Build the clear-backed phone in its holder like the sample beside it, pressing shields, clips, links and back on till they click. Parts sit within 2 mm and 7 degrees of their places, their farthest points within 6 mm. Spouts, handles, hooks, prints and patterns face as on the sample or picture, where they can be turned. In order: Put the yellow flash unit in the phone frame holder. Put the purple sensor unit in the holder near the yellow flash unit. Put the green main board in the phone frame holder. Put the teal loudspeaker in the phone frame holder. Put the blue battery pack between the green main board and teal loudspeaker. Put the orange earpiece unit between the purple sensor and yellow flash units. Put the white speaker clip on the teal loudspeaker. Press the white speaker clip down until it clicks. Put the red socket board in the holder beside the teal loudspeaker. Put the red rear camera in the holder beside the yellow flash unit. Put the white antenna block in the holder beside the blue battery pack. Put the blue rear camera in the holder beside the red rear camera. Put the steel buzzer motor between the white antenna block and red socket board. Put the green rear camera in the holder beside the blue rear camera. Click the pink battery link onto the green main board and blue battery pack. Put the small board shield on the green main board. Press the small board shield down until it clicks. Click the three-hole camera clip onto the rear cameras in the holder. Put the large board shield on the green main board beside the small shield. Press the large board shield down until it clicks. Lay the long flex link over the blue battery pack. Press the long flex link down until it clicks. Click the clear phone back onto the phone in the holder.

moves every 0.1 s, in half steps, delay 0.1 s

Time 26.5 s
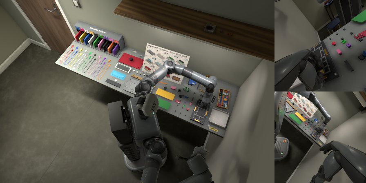C562 R561782290500597475550521584096t517487622i529606623m506607625r482607621e487772239 L610868415503600503530496595007t517470608i525437609m506456575r487460567e538803464

L420490509497498502500e439484552
L402496512498498504500e430476553
L398500512498500504500e426476548
L402500512496500505500e426480541
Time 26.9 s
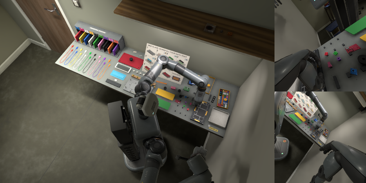C562 R560782290500597475550521584096t517487622i529606623m506607625r482607621e487772239 L592866417502600502529498596008t517471608i525437609m506456575r487460567e526799474

L423508509e442482529
L449518508e461490518
L472522503
L491520501
